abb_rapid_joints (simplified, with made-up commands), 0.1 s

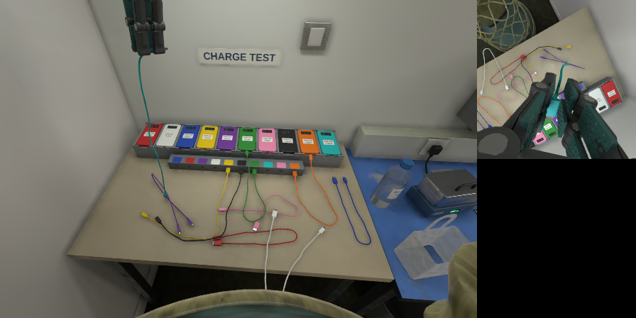R joints 161 5 36 94 -7 -72 96, 630 64 1340, -7 13 -99, 87 49 0, 14. Torso joints 644. Base. Camera 130 -16 1495, 70 -14 -70, -19 -98 0
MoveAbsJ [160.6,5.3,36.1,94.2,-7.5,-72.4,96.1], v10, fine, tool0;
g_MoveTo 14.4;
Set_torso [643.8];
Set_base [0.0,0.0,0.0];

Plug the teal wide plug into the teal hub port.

MoveAbsJ [161.5,6.1,34.3,90.1,-7.1,-76.9,96.6], v400, fine, tool0;
g_MoveTo 0.0;
Set_base [0.1,0.0,0.0];
